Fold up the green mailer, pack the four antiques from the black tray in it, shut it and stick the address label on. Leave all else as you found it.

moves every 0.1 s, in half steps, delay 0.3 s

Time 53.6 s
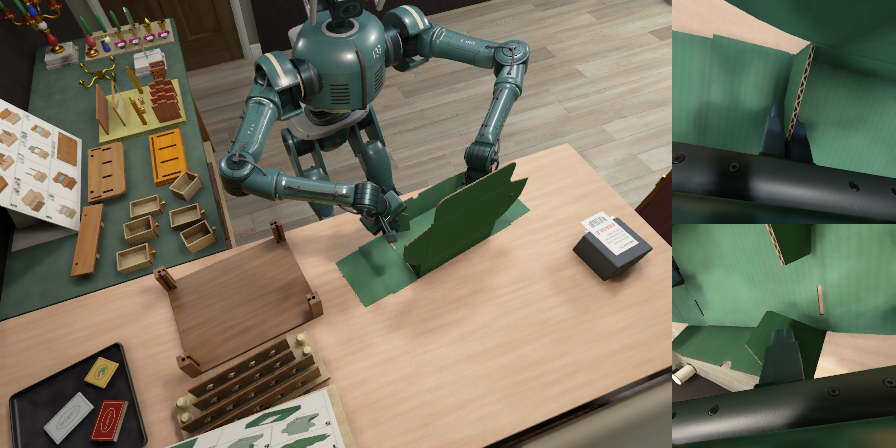C555 R528729409542587525425549456000e433673409 L584738417512597479413500450002e608665494

R502484470491502508500
R504460431477506517510
R516456417467508519508
R524472421461508517516
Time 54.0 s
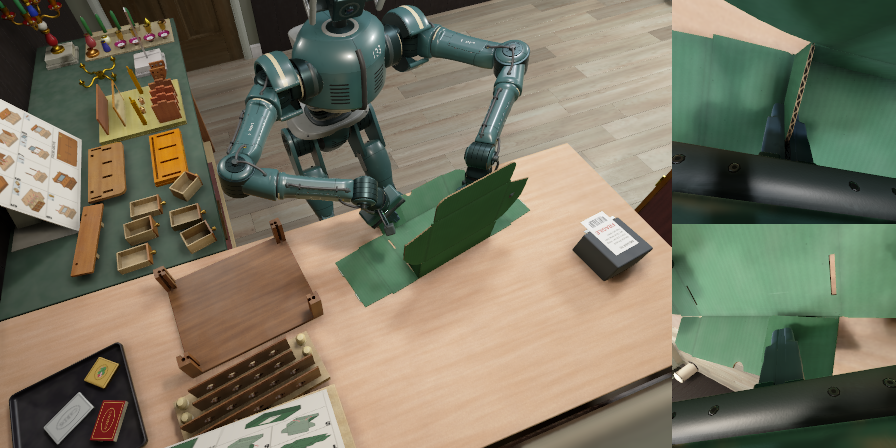C555 R528732415543587524425549456000e431675409 L584738417512597479413500450002e608665494

R524484428458508519500e556458498
R515490434456506520530e546456502
R492492442456504520500e531458504
R471496450461502520500
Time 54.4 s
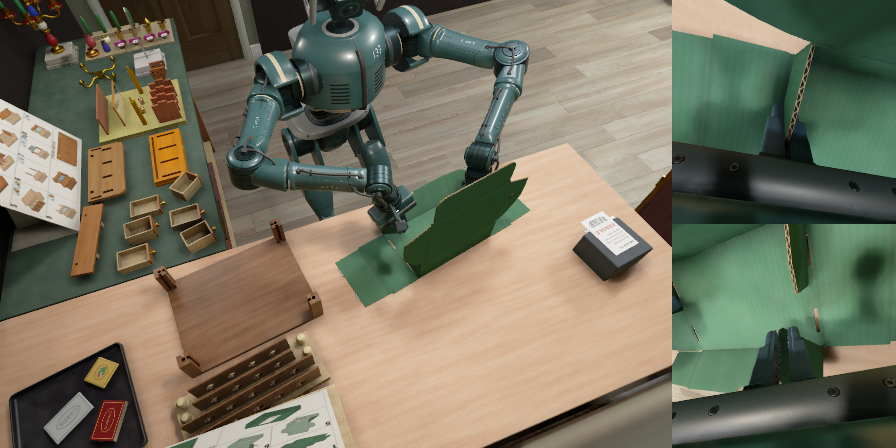C555 R532723398530595496417524450016e442665408 L584738417512597479413500450002e608664494

R475498468475502513500
hold
R500504496499500503500
hold
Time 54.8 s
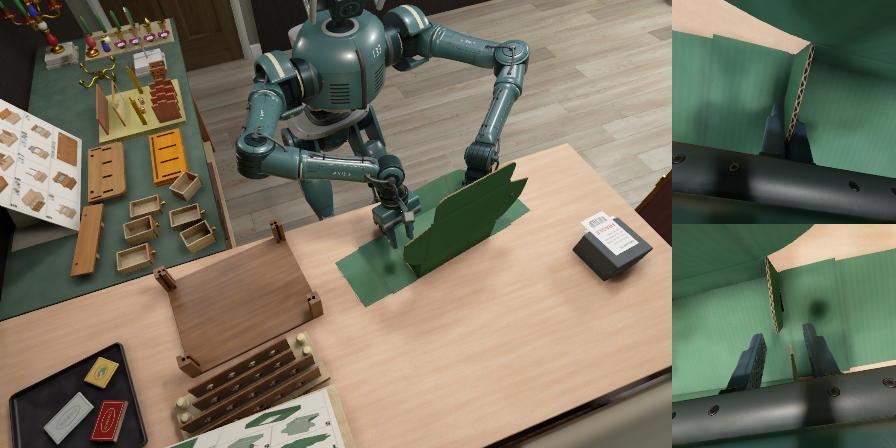C555 R528721388518594471414500449040e445659409 L584738417512597479413500450002e608664494

hold
R503504498
hold
R503506498
R504508495
R504508495
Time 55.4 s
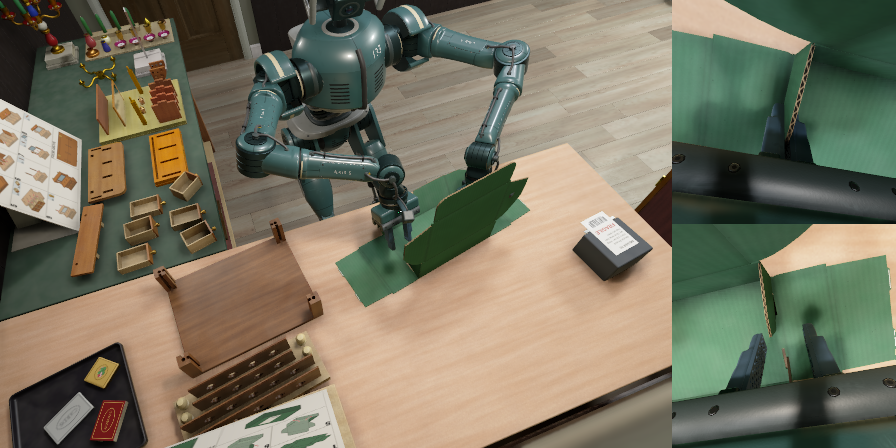C555 R528721388516594470414498449040e446658409 L584738417512597479413500450002e608664494

hold
hold
hold
R495528515493500497500
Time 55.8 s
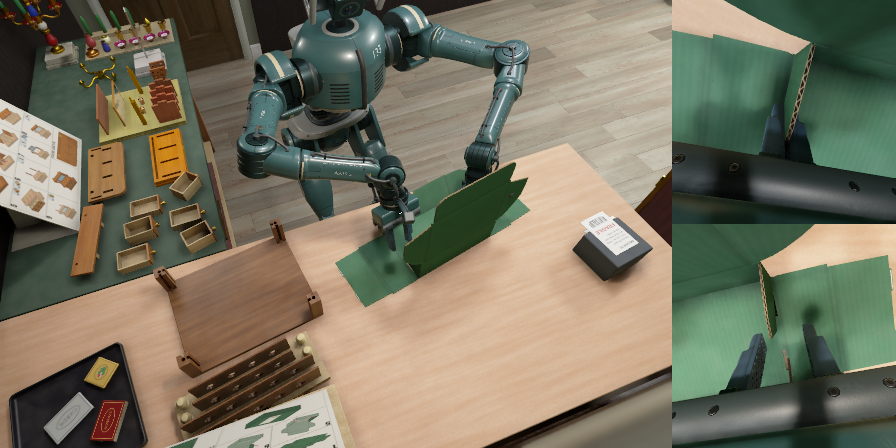C555 R528722388516594470414498449040e446658409 L584738417512597479413500450002e608664494

R486552535486500492500
R481566545485500491500
R483560541486502490500
R493544523491500494500
R501526502
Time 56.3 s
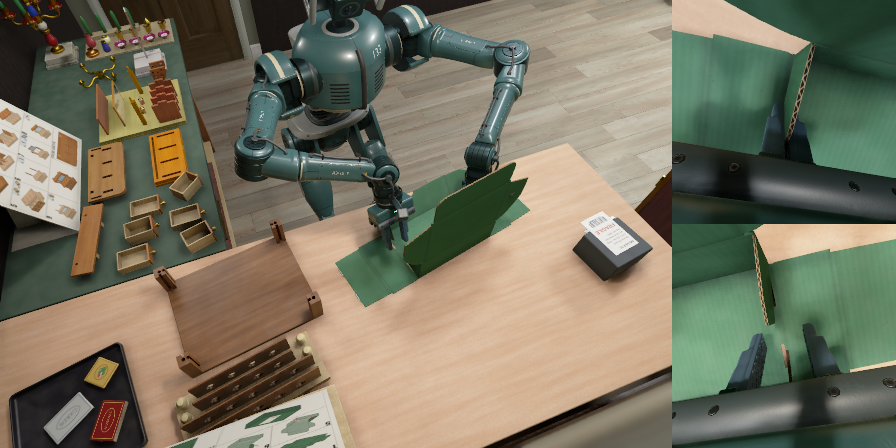C555 R525730394520590462414498449040e443662409 L584738417512597479413500450002e608664494

R510510482500500500500
R516510473
R519510467e516502499
R521512466e516500499
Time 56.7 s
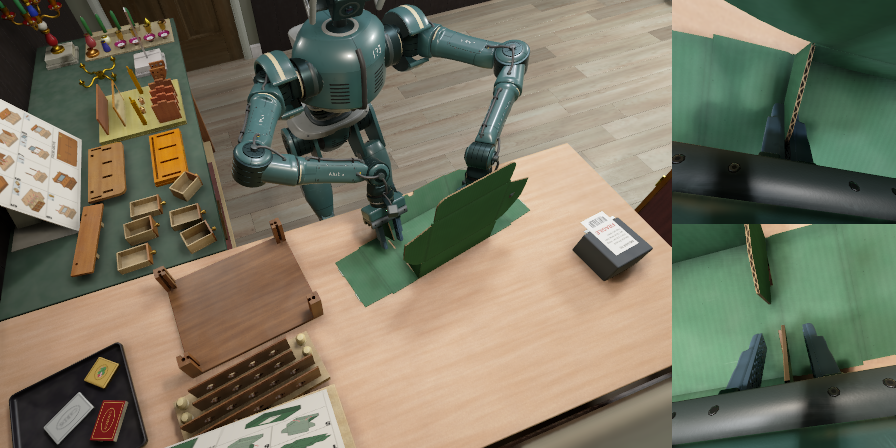C555 R525735396523588458414498450040e442665408 L584738417512597479413500450002e608664494

R521514466e516502499
R519516467
R519518467
R519518469500500500476
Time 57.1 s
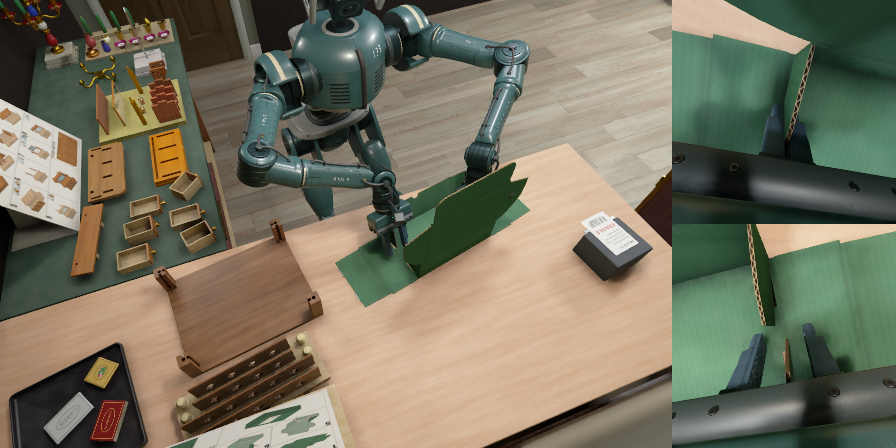C555 R529736390523588459414499450040e446665408 L584738417512597479413500450002e608664494

R511516476
R502512485
R500512488
hold
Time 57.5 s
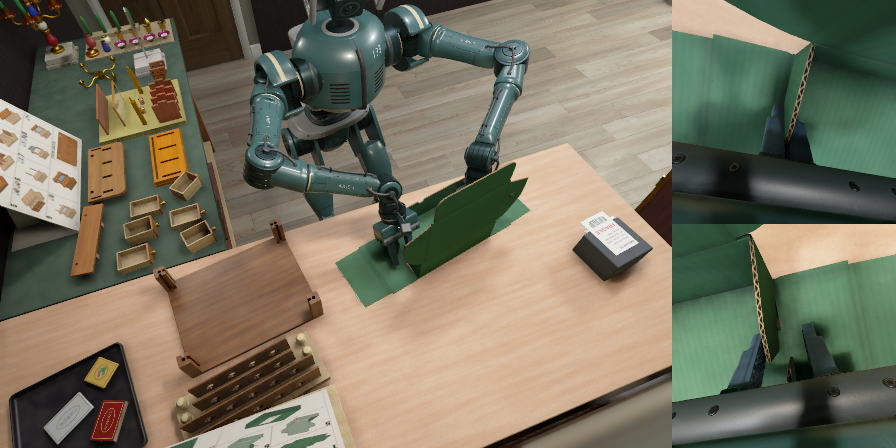C555 R532738385523588459414499450030e448667408 L584738417512597479413500450002e608664494

hold
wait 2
R500502493492502498500 L500516504515502505500
R503492498487500494497 L501498502519502507500
R504494502490500495500 L501494502519502507500
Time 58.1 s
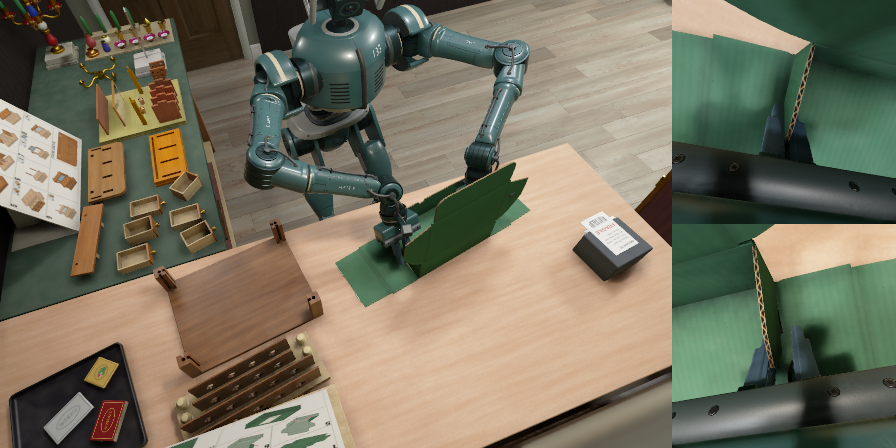C555 R532738385523588459414499449017e448667408 L584738417512597479413500450002e608664494

R502498503495500496500
hold
hold
hold
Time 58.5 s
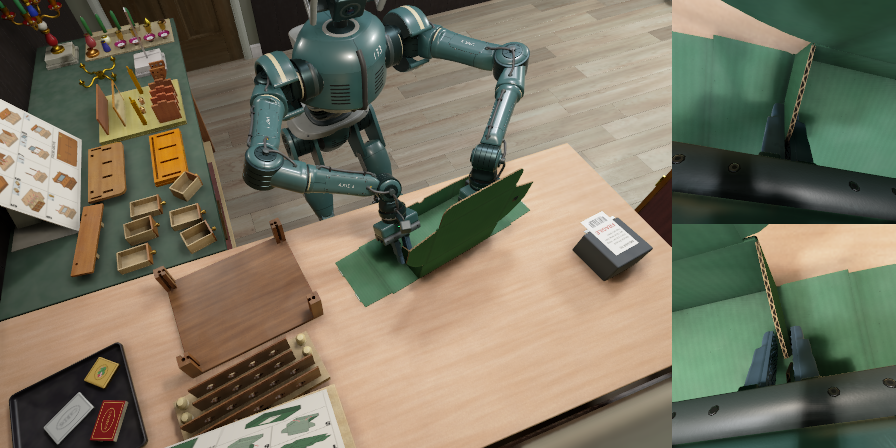C555 R532736384525585454413498450016e447666408 L584737417508599487413500451002e607665492

R499504498500500500486
hold
R499504498
R502504499498500501500
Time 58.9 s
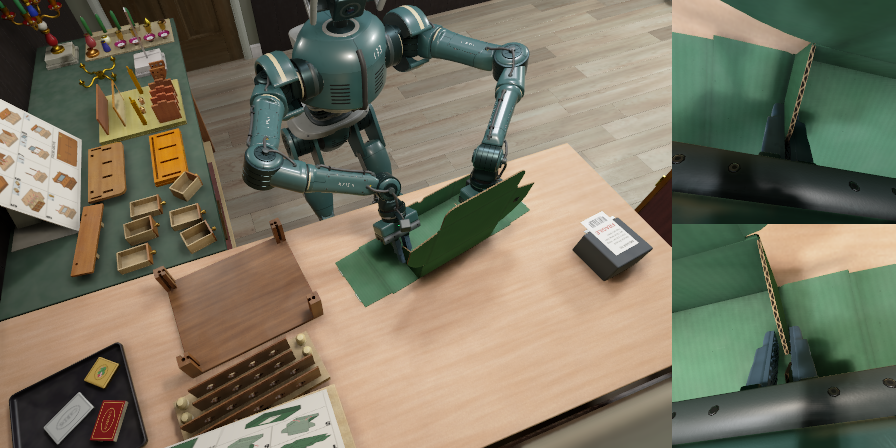C555 R533736385526585453414499450014e447666408 L584737417507599488413500451002e606665492

hold
hold
R502510499 L500502500501500497514
R503514498 L501500502501500497522
R503520498 L502496499
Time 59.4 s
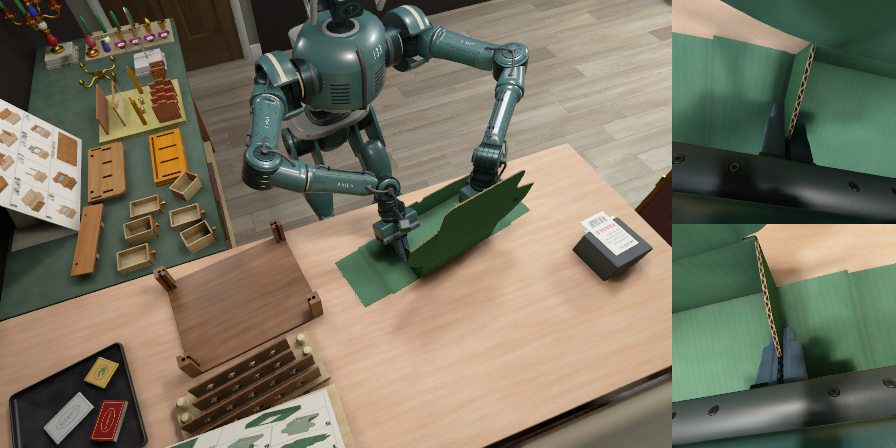C555 R532736384526585454414499450002e447666408 L584737417507599488413500451002e606665492

R502524496 L502490496500500500516
R502526496 L502476492492498503500
L500462486482494505508
L476462470475494509500
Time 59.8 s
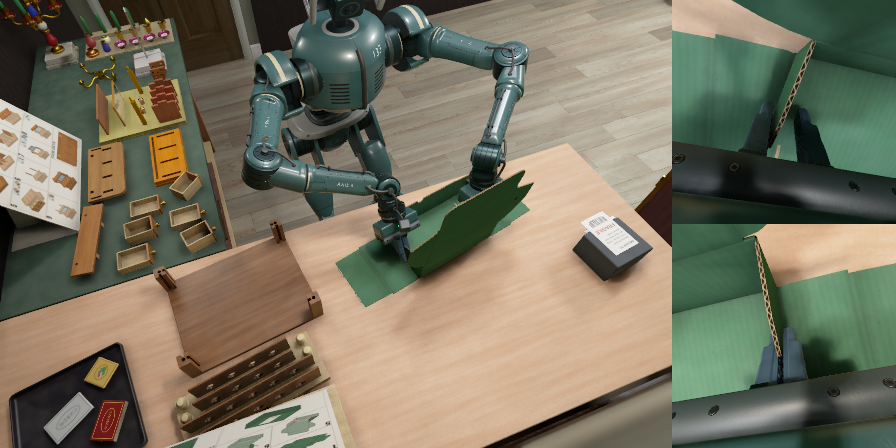C555 R532736384526585454413500450002e447667408 L584736417508599487413501451032e606664492

L450472454473496510512e495490496
L442486437475498502500
L451496427476498492500
L474502424478498488500
